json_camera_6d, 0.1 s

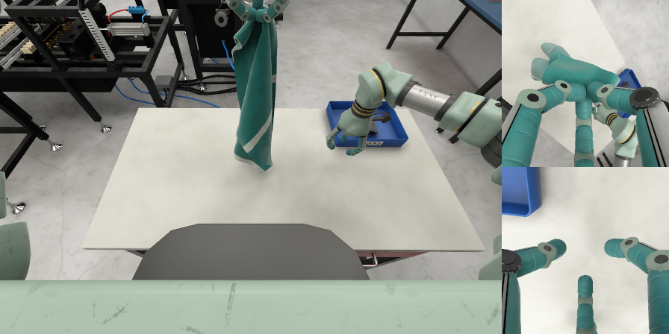R 302 -72 711, 0 54 84, -41 77 -49, 46, tips 0 -31 146, 27 16 146, -26 15 146. L 11 -263 362, 0 15 99, 8 -99 15, 1, tips 0 11 144, 7 -4 143, -5 -5 142. Base. Head 0 57. Camera 1505, 0 -54 -84
{"right": {"position": [0.302, -0.072, 0.711], "rotation": [0.914, 0.344, -0.217, -0.406, 0.771, -0.491], "gripper": 0.046, "thumb": [0.000, -0.031, 0.146], "index": [0.027, 0.016, 0.146], "middle": [-0.026, 0.015, 0.146]}, "left": {"position": [0.011, -0.263, 0.362], "rotation": [-0.997, -0.081, 0.007, 0.082, -0.986, 0.146], "gripper": 0.001, "thumb": [0.000, 0.011, 0.144], "index": [0.007, -0.004, 0.143], "middle": [-0.005, -0.005, 0.142]}, "base": [0.000, 0.000, 0.000], "head": [0.000, 1.000]}

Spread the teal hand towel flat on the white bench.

{"right": {"position": [0.303, -0.073, 0.711], "rotation": [0.913, 0.344, -0.217, -0.407, 0.771, -0.489], "gripper": 0.046, "thumb": [0.000, -0.030, 0.146], "index": [0.027, 0.016, 0.146], "middle": [-0.027, 0.015, 0.146]}, "left": {"position": [0.059, -0.292, 0.338], "rotation": [-0.997, -0.078, 0.009, 0.078, -0.992, 0.095], "gripper": 0.016, "thumb": [0.000, -0.009, 0.131], "index": [-0.016, 0.010, 0.124], "middle": [0.017, 0.010, 0.123]}, "base": [0.000, 0.000, 0.000], "head": [0.000, 1.000]}
